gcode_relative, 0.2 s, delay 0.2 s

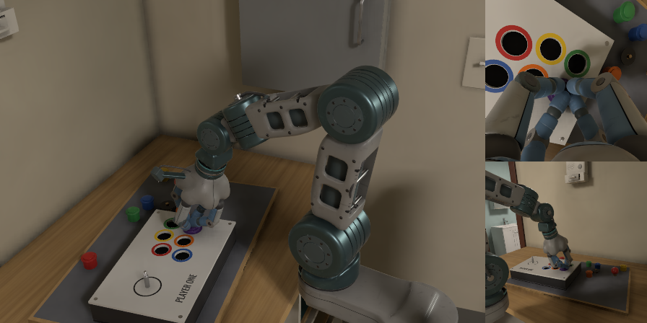R 534 -128 89, 37 -10 -92, -26 -97 0, 12, tips 0 -15 158, 15 0 158, 0 15 158, -5 0 153. Base. Camera 77 755 821, 30 -80 -51, -94 -33 -4

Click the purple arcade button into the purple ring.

G91 G1 X-0.4 Y-0.6 Z0.0 A0.0 B0.0 C0.0 S0.0
M100 (index) -1.2 0.0 -0.6
M100 (ring) 1.1 0.0 -0.7
